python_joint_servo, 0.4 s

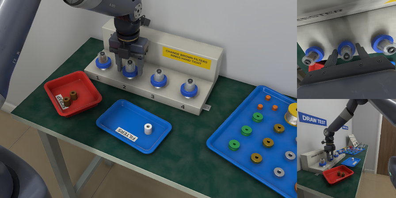R joints -1 60 66 0 54 168, 618 9 59, 1 0 -100, 23 -97 0, 59. Torso joints 537. Base. Camera -19 -460 722, 60 37 -71, 53 -85 0
arm.servo_j([-0.014, 1.040, 1.150, 0.004, 0.942, 2.926])
arm.gripper.move(0.059)
torso.move(0.537)
base.move(0.000, 0.000, 0.000)

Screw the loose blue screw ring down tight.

arm.servo_j([-0.014, 1.042, 1.147, 0.007, 0.943, 2.274])
